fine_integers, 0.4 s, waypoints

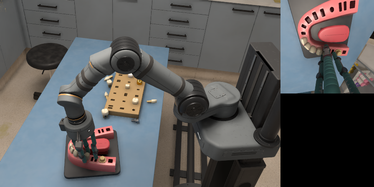R 563 59 922, -15 3 -99, -73 -67 9, 36. Base. Camera 505 818 1869, -13 -76 -64, -99 12 5
56269,5928,92165,28347,-12565,-2288,3619,0,0,0

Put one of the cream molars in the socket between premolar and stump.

56320,5279,95158,28114,-12936,-2316,4821,1,1,0
